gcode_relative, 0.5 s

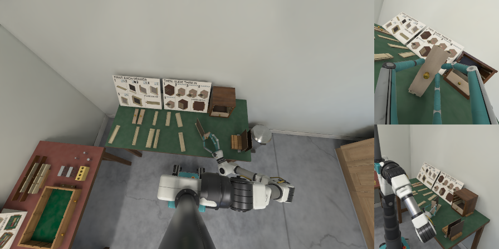R 417 -129 119, 88 48 1, 48 -88 2, 41, tips 0 -42 198, 13 12 197, -16 12 197. Base. Camera 33 -3 1180, 40 5 -92, 12 -99 -1

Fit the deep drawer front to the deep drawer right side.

G91 G1 X3.5 Y2.0 Z-7.5 A0.0 B0.0 C0.0 S26.1
M100 (thumb) 0.0 0.8 -0.9
M100 (index) 1.0 0.3 0.5
